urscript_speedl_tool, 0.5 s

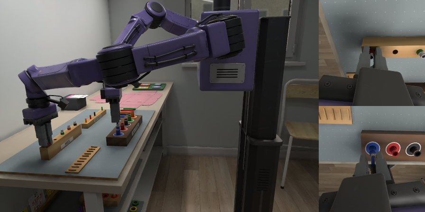R -170 271 828, 0 100 0, -7 0 100, 19. L -392 312 723, 1 100 0, 34 0 94, 12. Base. Camera 1183, -1 26 96, 100 3 0

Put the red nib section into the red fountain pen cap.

speedl(in_tool([0.078, 0.118, -0.061, 0.00, 0.00, 0.00]), a=5) # right
rq_move(204) # right
speedl(in_tool([-0.024, 0.031, -0.115, -0.01, 0.01, 0.00]), a=5) # left
rq_move(255) # left
set_base([0.000, 0.000, 0.000])
